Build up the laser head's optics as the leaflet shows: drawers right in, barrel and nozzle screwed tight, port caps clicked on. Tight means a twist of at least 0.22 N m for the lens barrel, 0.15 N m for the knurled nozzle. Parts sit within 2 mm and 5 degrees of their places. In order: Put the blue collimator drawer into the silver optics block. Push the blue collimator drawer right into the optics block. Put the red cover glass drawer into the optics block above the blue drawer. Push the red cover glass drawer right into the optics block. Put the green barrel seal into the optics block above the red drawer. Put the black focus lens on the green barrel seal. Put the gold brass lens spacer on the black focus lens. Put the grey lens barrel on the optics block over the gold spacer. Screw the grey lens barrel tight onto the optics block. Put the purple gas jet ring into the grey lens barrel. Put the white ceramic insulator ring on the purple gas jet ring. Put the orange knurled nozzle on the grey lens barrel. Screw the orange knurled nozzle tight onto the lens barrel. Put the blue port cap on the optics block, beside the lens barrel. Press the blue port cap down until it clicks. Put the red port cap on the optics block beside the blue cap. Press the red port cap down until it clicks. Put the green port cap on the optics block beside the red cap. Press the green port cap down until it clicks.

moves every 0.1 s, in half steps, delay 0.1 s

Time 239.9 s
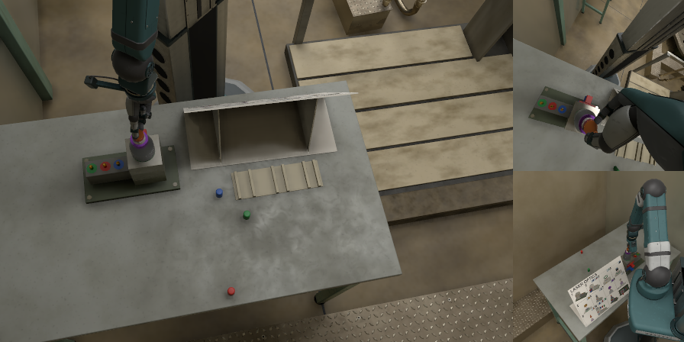C568 R450760373488580442516559579012t516528624i515564625m507545563e473623418

hold
Rt503518495i503483495
Rt501507498i501493498
Rt500499500i500501500
Rt500497500i500503500
Rt500496500i500505500
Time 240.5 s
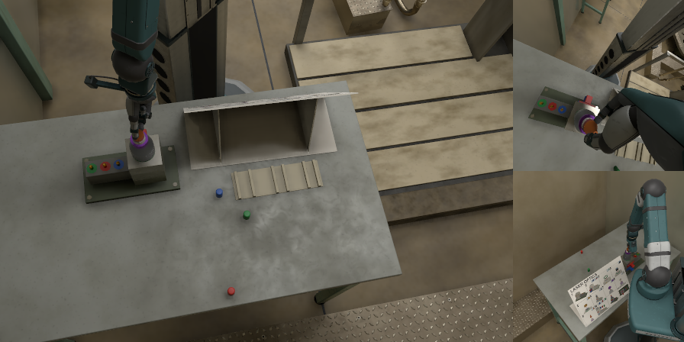C568 R450760373489580441516560579016t516525624i515567625m507545563e473623418

Rt500493500i500509500m500499504
Ri500509500m500500506
Ri500504500m500500506
Rt499499500m499500506
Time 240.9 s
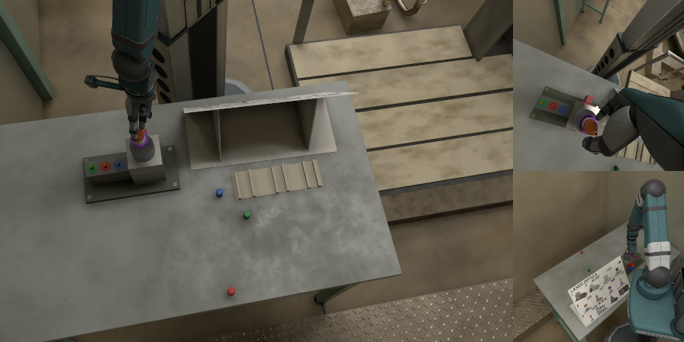C568 R450760373488580441516560578026t516519624i515575625m507544568e473623418

Rm499499505
R500500500500498500500
R496500501500476500500m500500502
R492500502500450500500
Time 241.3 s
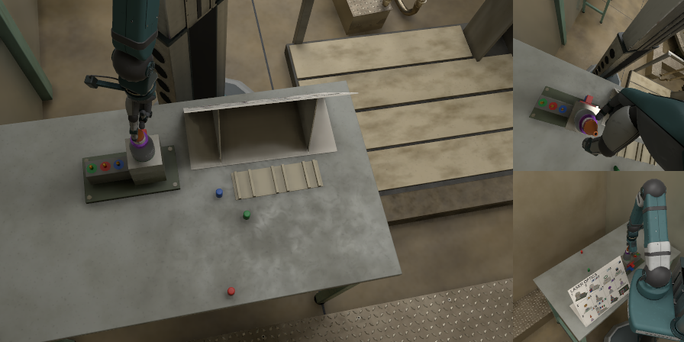C568 R450760373496580440505560580025t515519624i515574625m506544573e472623418

R490500500500424500500
R487500498500404500500
R487500495500394500500
R486500493498392500500
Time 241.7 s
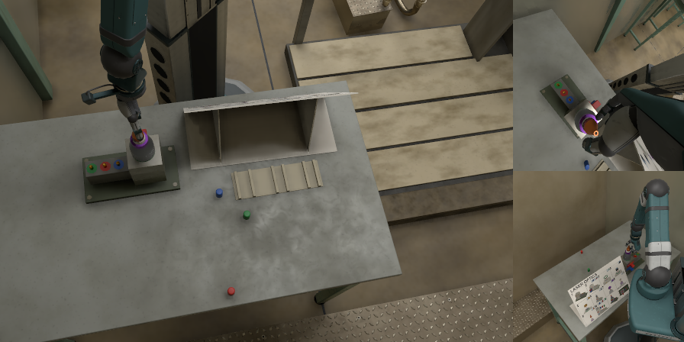C568 R449761373532580449458560568025t515519624i515574625m506544574e468624419

R490500490498390500500
R493500487500390500500
R495500485500390500500
R497500486500390500500
